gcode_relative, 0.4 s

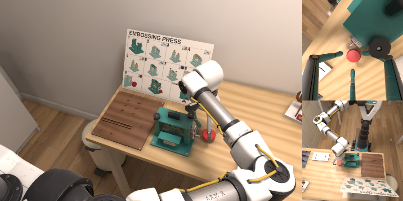R 579 -237 62, -2 -10 -99, 94 34 -6, 73, tips 0 -43 199, 37 21 199, -37 22 200. Base. Camera -16 -380 936, 55 37 -75, 47 -88 -9

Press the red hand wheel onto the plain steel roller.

G91 G1 X0.5 Y-0.5 Z-22.2 A0.0 B0.0 C0.0 S73.6
